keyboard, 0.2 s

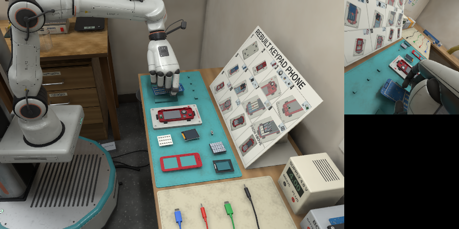R 2 675 848, 0 100 0, 29 0 -96, 24, tips 24 36 155, 24 98 157, 9 63 94, -14 59 83, -31 58 76. Base. Camera 704, 2 69 72, 100 -2 0

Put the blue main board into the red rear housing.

> d12 s53 e3 x15
